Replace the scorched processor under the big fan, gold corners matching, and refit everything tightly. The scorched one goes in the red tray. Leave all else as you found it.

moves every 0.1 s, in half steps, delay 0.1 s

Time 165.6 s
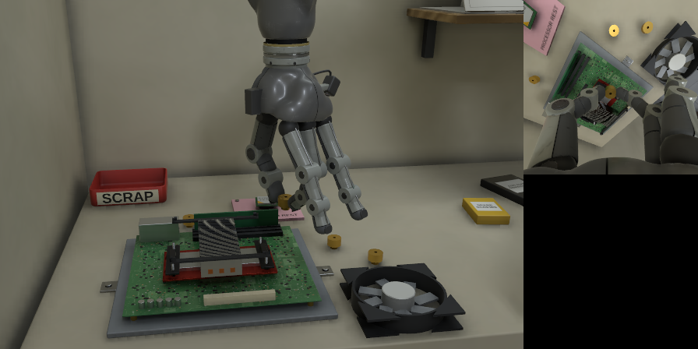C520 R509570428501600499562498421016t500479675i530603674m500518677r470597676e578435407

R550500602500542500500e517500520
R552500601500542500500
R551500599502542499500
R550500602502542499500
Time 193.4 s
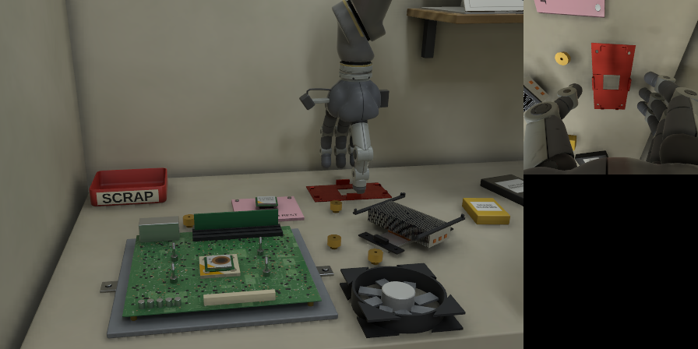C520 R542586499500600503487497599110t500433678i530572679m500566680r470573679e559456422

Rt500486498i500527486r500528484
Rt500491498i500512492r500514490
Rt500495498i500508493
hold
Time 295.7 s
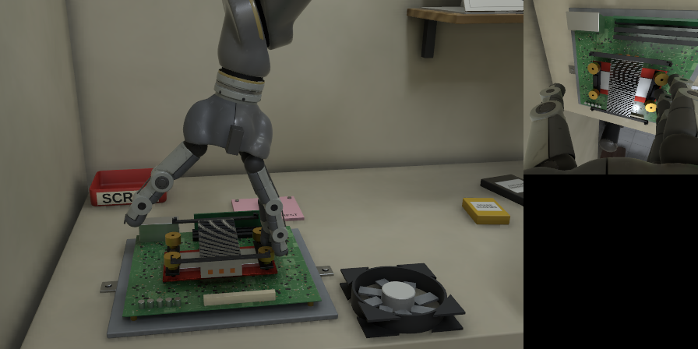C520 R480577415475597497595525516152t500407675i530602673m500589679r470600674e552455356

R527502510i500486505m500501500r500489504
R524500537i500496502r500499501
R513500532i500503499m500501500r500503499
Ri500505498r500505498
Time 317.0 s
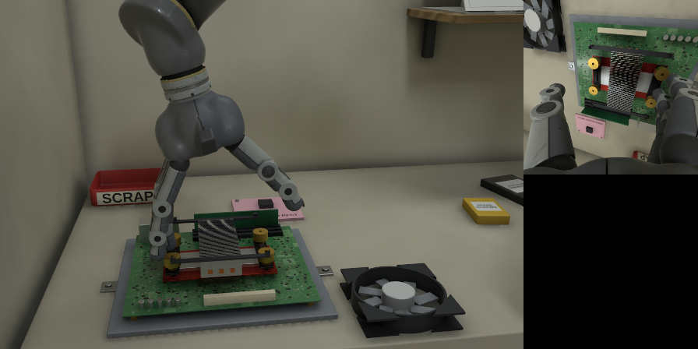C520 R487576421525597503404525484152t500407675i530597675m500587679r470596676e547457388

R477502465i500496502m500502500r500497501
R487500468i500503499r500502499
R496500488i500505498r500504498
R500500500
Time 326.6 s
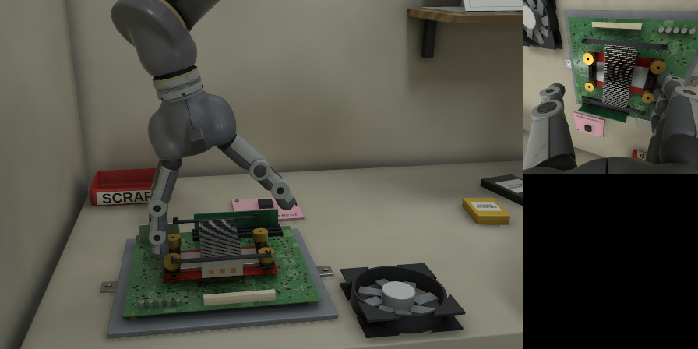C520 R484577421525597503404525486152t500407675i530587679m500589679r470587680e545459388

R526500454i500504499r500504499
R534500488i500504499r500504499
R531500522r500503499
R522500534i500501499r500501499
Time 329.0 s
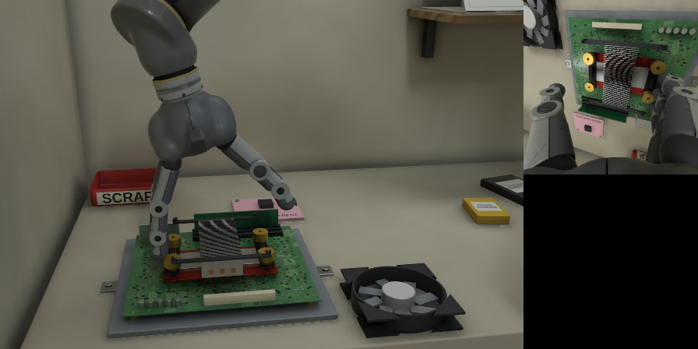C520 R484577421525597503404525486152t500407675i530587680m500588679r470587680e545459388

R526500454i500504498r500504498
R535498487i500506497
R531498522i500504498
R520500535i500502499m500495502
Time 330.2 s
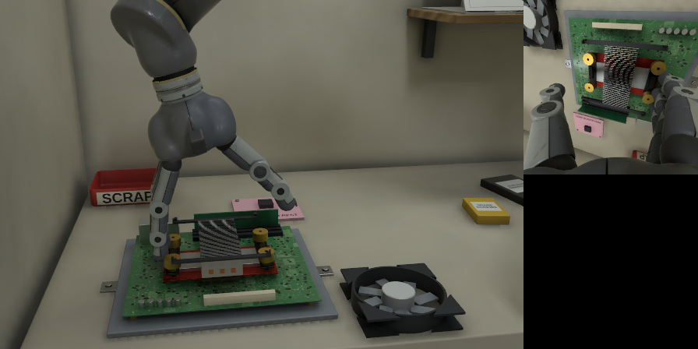C520 R484577421525597503404525485152t500407675i530588680m500586680r470588679e545459389

R526500454i500504498m500504499r500504499
R534498488m500503499
R529498521
R520500532
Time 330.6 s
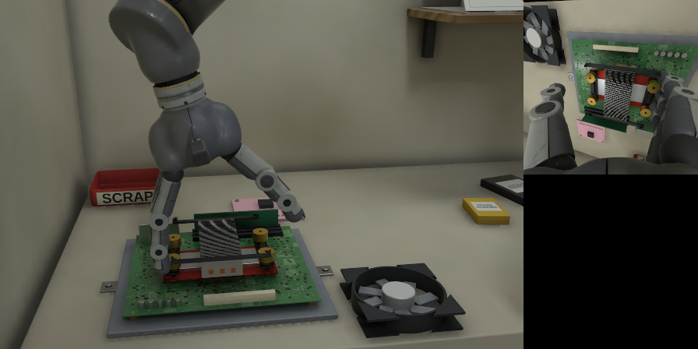C520 R487577413525597504404525487152t500407675i530589679m500594677r470591678e548456383

R515500538m500493503
R506500547m500490504r500495502
R497500551i500492503m500488504r500493502
R485498552i500490505m500488505r500492503
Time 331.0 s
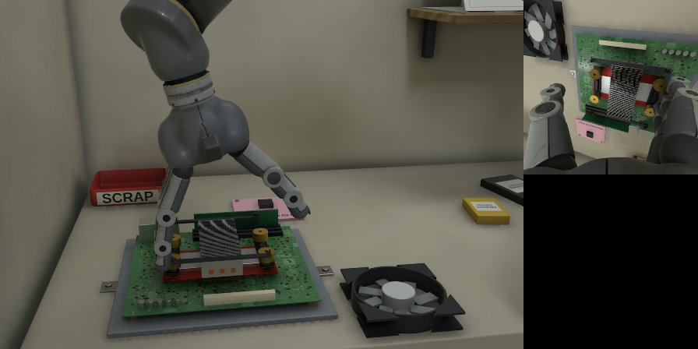C520 R488577415525597503405525482152t500407675i530598675m500597676r470596676e548455386

R476500539i500486506m500497501r500488504
R475504493i500486506m500502500r500489504
R479502461i500495502r500498501
R503500446i500502499m500502499r500503499
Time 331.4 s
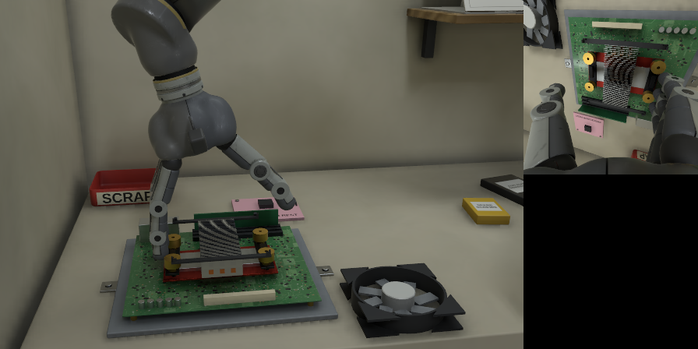C520 R484577421525597503404525486152t500407675i530587679m500589679r470587679e545459388

R526500454i500504498r500504499
R535498490i500504498
R531498522
R522500534
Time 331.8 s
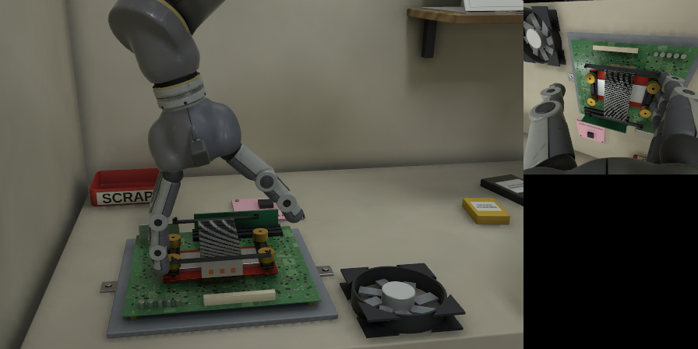C520 R487577413525597504404525487152t500407675i530589678m500595676r470590678e548456384

R513500540m500492504
R505500545i500496502m500489505r500495502
R497500551i500494503m500487506
R485500555i500491504m500487505r500493503
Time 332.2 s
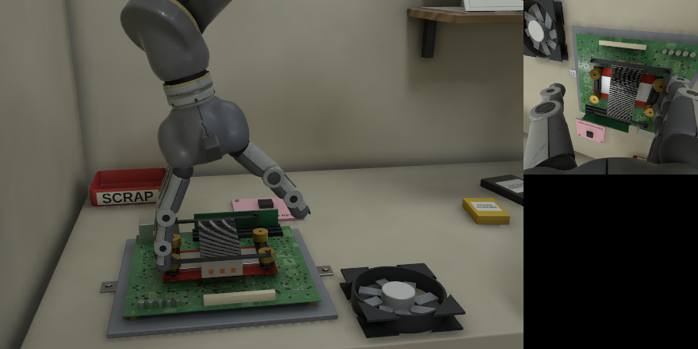C520 R488577415525597503405525482152t500407675i530597675m500597675r470595676e548455386

R476500542i500487506m500495502r500489505
R477502495i500487506m500502500r500489505
R477500465i500495502m500502499r500497501
R487500468i500501499r500502499
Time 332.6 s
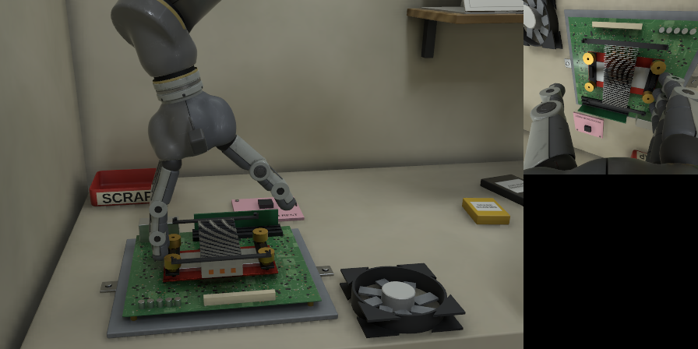C520 R484577421525597503404525485152t500407675i530588679m500588679r470588679e545459389

R495500486i500504498m500501499
Rr500503499
Rm500501500
R500496500
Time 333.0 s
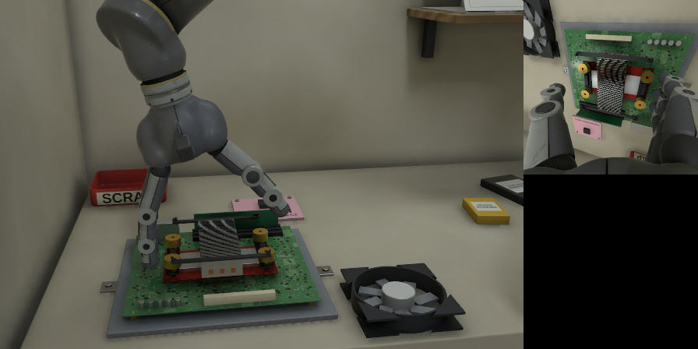C520 R482577416525597503404526487152t500407675i530589678m500590678r470589679e545460386

R501480502
R501462504500502500500e510484493
R500454503500514500500
R500456500500530500500
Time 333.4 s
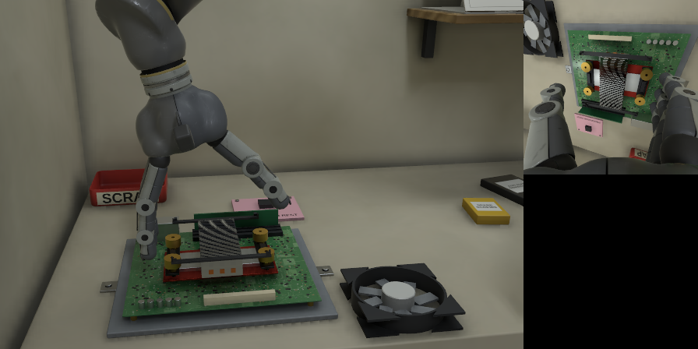C520 R482573417525597503404526488152t500407675i530590678m500591678r470590678e546458386

R502474503500558500500
R505492504500584500500
R505500504499594498500
R505500504499594498500
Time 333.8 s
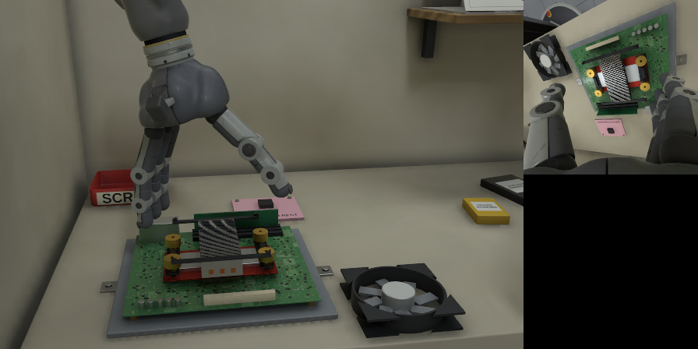C520 R482567417524597493408525530152t500407675i530590678m500591678r470590678e547456386

R505500504500594500500e509490496
R507500503498596501500
R507500500498596501500
R507498503501596502500
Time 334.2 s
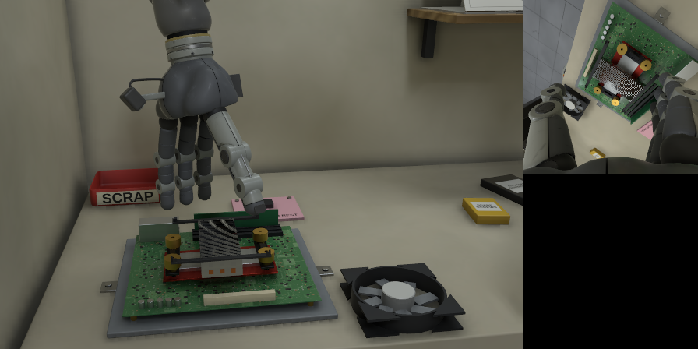C520 R483567417513597477452526584152t500407675i530590678m500591678r470590678e549455386

R507498503501596502500e520478466
R507498500500594500500
R506500498500594500500
R506500501501594502500
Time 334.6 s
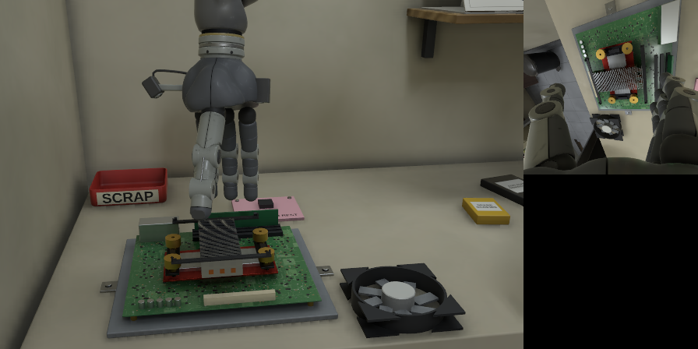C520 R484567417494597475522526594152t500407675i530590678m500591678r470590678e553450380

R507500500500596500500
R505500497500594500500
R505502497503590500500e511502426
R505506497503582500500
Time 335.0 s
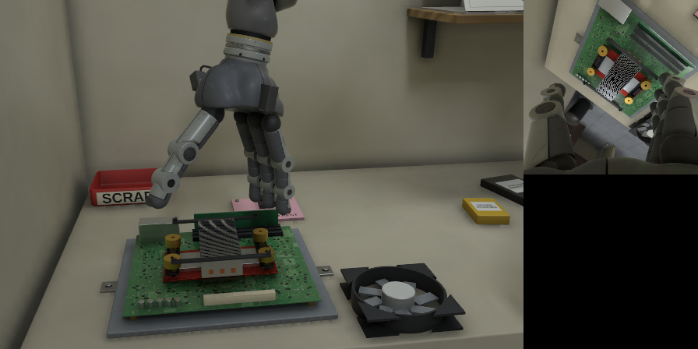C520 R485567417478596485580526554152t500407675i530590678m500591678r470590678e558446368

R502524499500556500500
R501542502500528500500
R500546503500510500500
R500538497
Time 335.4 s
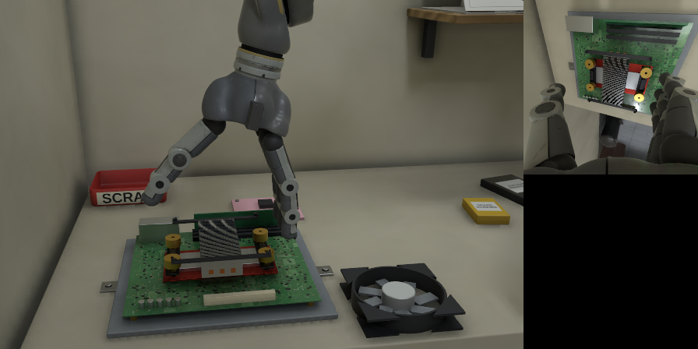C520 R486572418474596496595526514152t500407675i530590678m500591678r470590678e556450357

R502522499
R503508500502500499500
hold
hold
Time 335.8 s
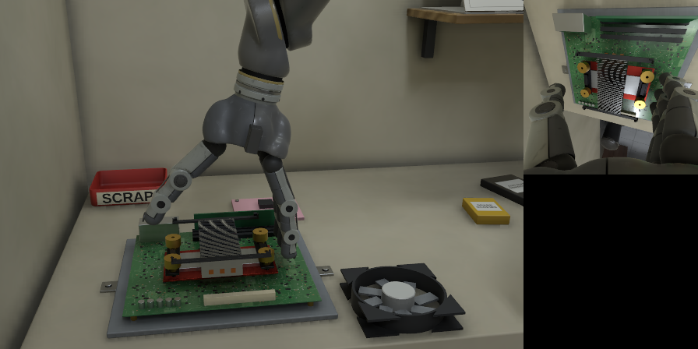C520 R486577417474597497596526513152t500407675i530590678m500591678r470590678e554453357

hold
R482500520
R468498535
R465500513
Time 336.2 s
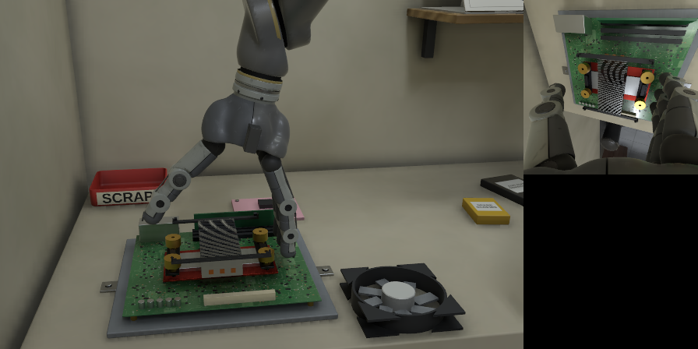C520 R485577418474597497596526513152t500407675i530590678m500591678r470590678e553454358

R471500479
R480498465501500502500
R488500462m500494502
R496498456i500495502m500493502r500494502
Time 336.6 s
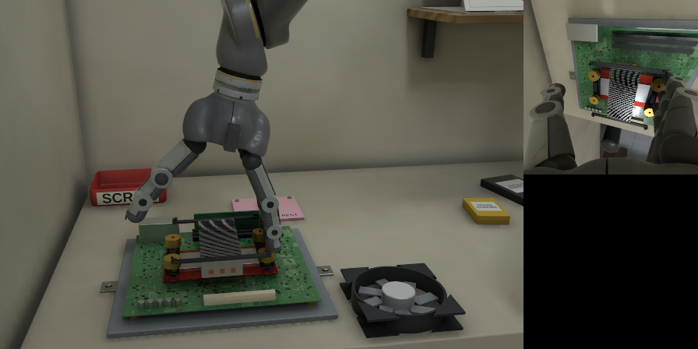C520 R479577420475597498596525515152t500407675i530595676m500596676r470595676e550457358

R501498450i500491504m500492503r500491503
R514498454i500487506r500488505
R525500473i500484507r500486506e519488479
R528502512i500487505r500489504e508492501
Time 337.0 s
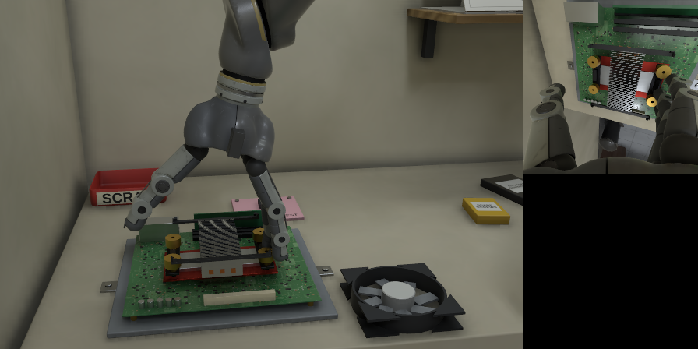C520 R481577413475597498596525516152t500407675i530596676m500589678r470594676e553454354

R521502537i500493503r500496502e495496523
R498500553i500502499m500502499r500503499
R475500545i500505498m500503499
R466500511i500505498r500504498
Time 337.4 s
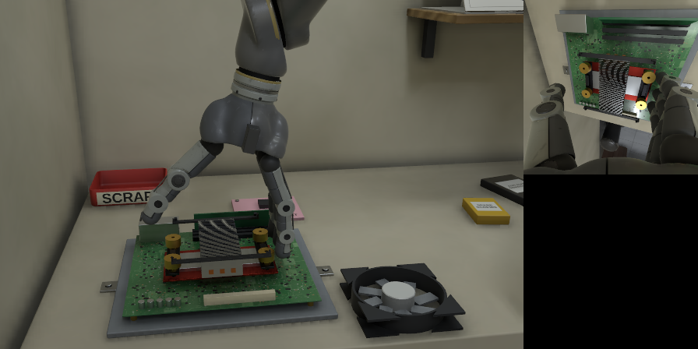C520 R484577419474597497596526513152t500407675i530585680m500588679r470586680e552454358

R469500478
R479498466
R487498460m500494502r500498501
R495498455m500492504
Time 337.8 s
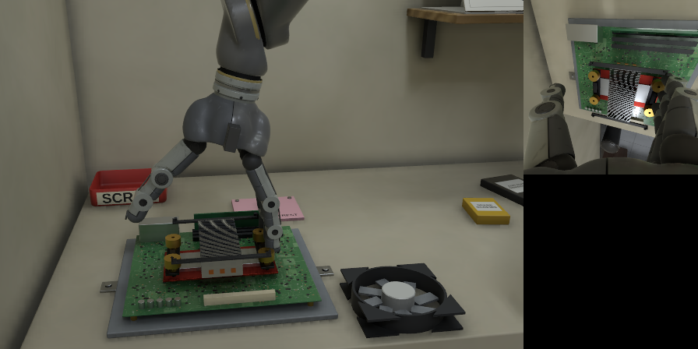C520 R479577420475597498596525515152t500407675i530594676m500596676r470594676e550457357

R503498449i500493503m500491504r500493504
R515498452i500488506m500494503r500489506
R525500470i500484507r500486507
R527502510i500487505r500490504
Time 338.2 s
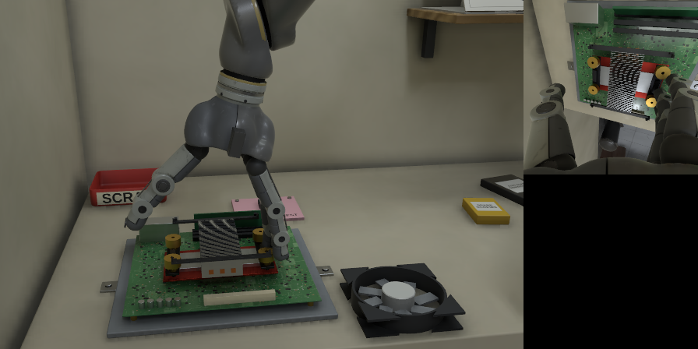C520 R481577413475597498595525516152t500407675i530596676m500589679r470595677e553455354

R522500541i500498501m500497501r500499500
R498500553i500503498m500501499r500503498
R475500545i500505498m500503499
R466500511
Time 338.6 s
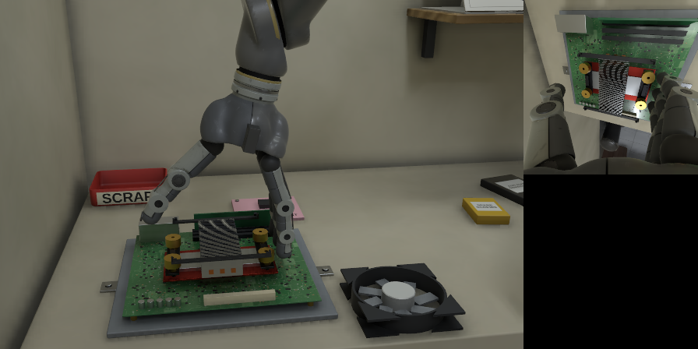C520 R484577419474597497596526513152t500407675i530587680m500587680r470588680e553454358

R469500478m500502499r500502499
R480500468
R487500460r500497501
R495498455i500495502m500493503r500495502
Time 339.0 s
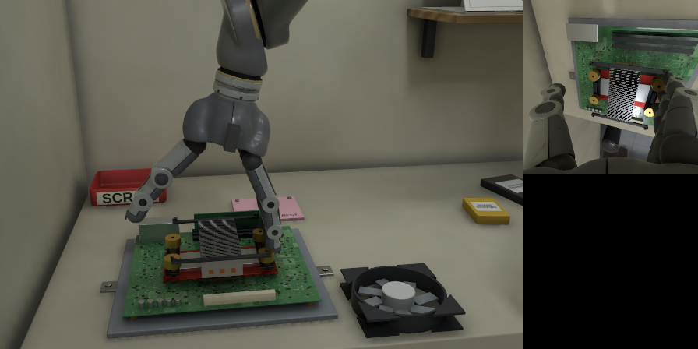C520 R479577420475597498596525514152t500407675i530595676m500596676r470595676e550457358

R503498449i500491504m500492504r500492504
R515500452i500487505m500494502r500489505
R525500470i500484507m500496501r500486506
R528502512i500487505r500489504e508490501
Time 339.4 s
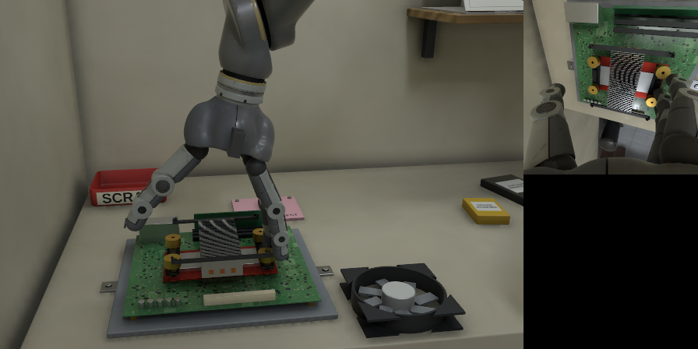C520 R481577412475597498596525516152t500407675i530596676m500590679r470595676e553454354

R522500541i500497501r500499500
R498500553i500503499m500501500r500503499
R473500546i500505498m500503499r500505498
R466502511500502500500
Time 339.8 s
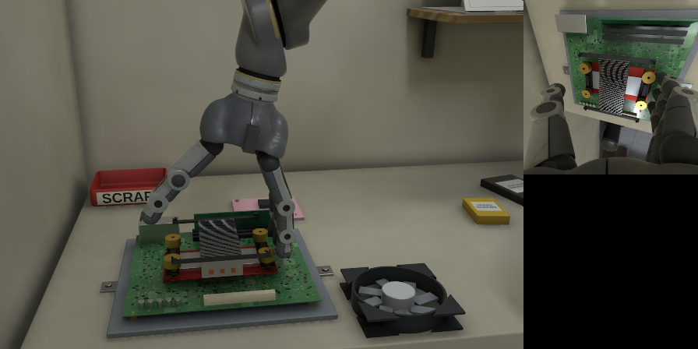C520 R484577419474597497596526513152t500407675i530586679m500588679r470587679e552454358

R471500476i500502499
R480498465
R487498460m500495502
R495498455m500493503r500495502
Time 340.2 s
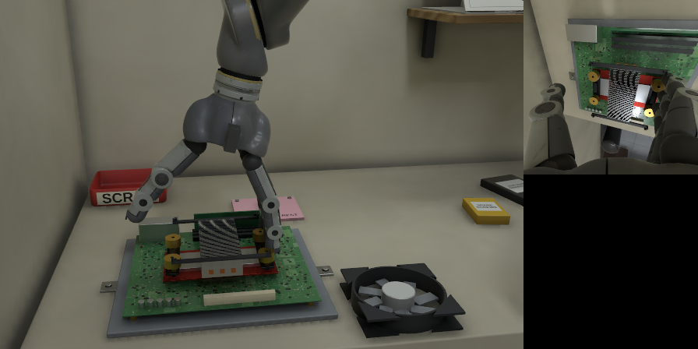C520 R479578420475597498596525514152t500407675i530595676m500596676r470594676e550457357

R503498449i500492504m500492504r500493503
R516498447i500489505m500493503r500491504
R524498465496508501500i500485507m500495502r500487506
R527502510i500488506r500492504
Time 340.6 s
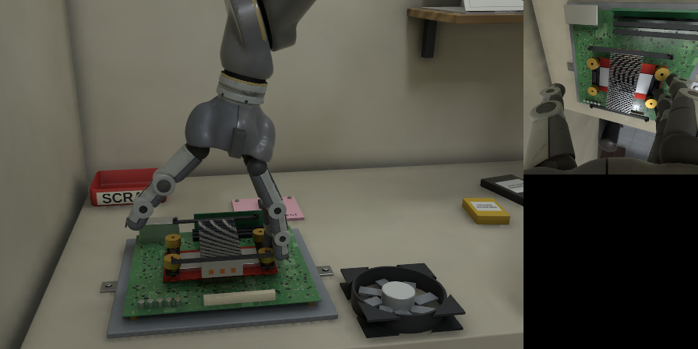C520 R481577412475597498595525516152t500407675i530596676m500590678r470594676e553454354

R522502541i500496502r500499501
R496500554i500502499m500501500r500503499
R473500546i500504498m500503499
R468500513500502500500i500504498m500503499
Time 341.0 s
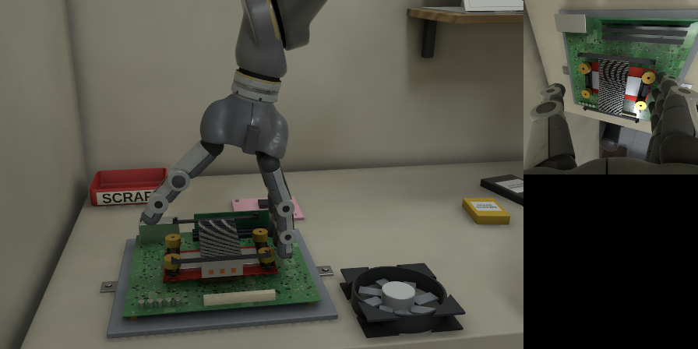C520 R484577419474597497596526514152t500407675i530586680m500587679r470588679e553454358

R471500479m500502499
R480498465
R487498460m500494502
R495498455m500492504r500495502
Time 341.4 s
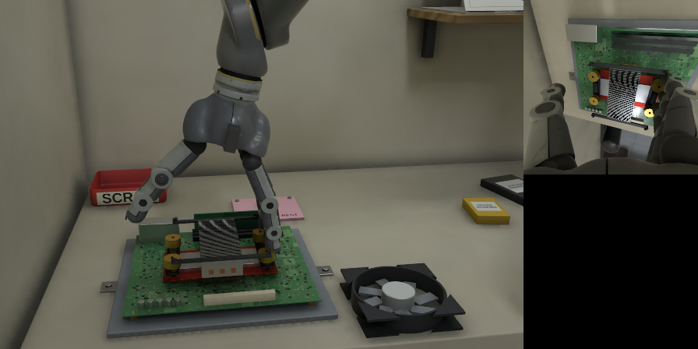C520 R479578420475597498596525514152t500407675i530594677m500596676r470595677e550457358

R503498446i500494502m500491504r500493502
R517500444i500492503m500491504r500491503
R523498464i500486506r500487505e520488476
R526500513i500489505r500491504
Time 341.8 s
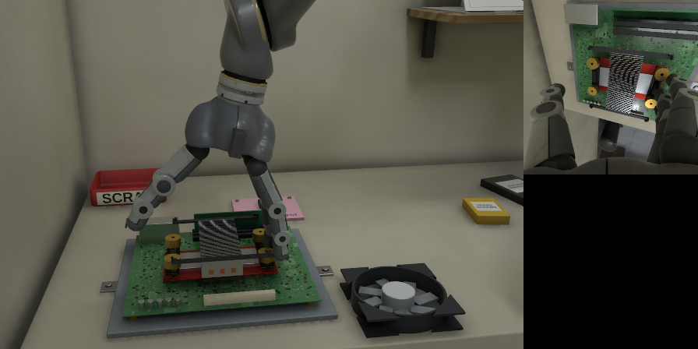C520 R481577412475597498595525516152t500407675i530596675m500590678r470594676e553454354

R525502536i500496502r500499501
R516500533i500502500m500501500r500503500
R506500513i500504499m500503499r500504499
Ri500503499
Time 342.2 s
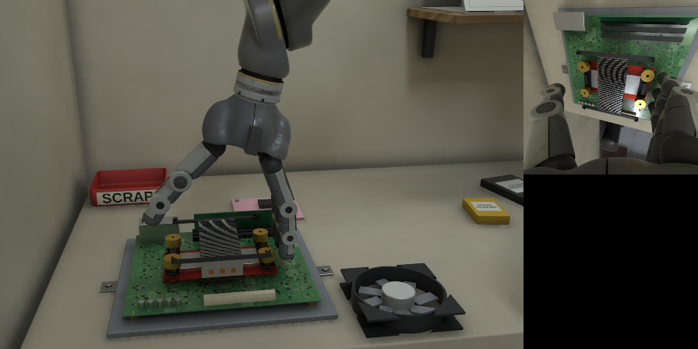C520 R486577417474597497596526513152t500407675i530587679m500587680r470588679e554453356

Ri500501499m500502499
R496500505
R482500520
R469500529
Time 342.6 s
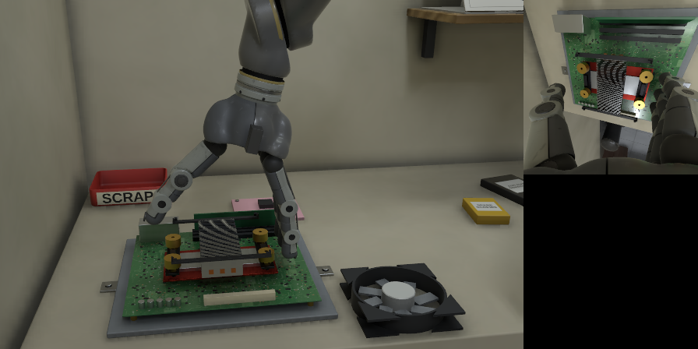C520 R486577418474597497596526513152t500407675i530590678m500590678r470590679e553453357

R465500510
R471498479
R480498465
R488500462m500494502
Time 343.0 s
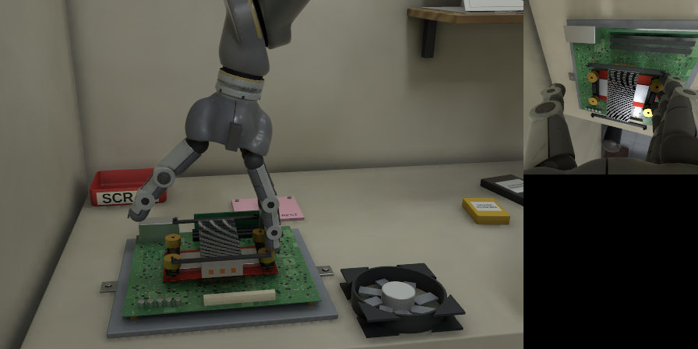C520 R480577420475597498596525513152t500407675i530592677m500595676r470593677e550457358

R495498455m500492503r500495501
R502498447i500493503m500491504r500493503
R516500447i500491504m500492503r500491503
R524500465i500485506m500497501r500487505
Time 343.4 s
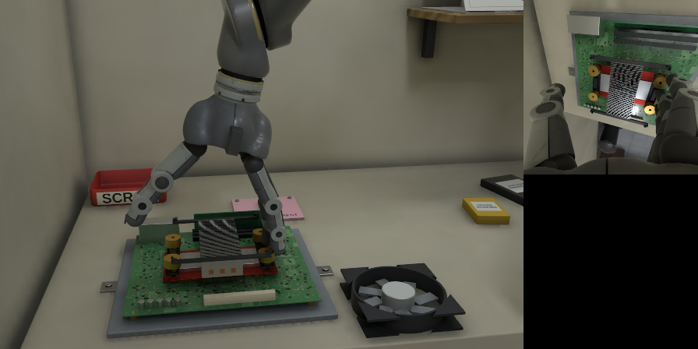C520 R480577416475597498595525517152t500407675i530601673m500591678r470599674e552455355

R528502512i500488505r500490504
R522500541i500497502m500498501r500499501
R496500554i500503499m500501500r500503499
R473500546
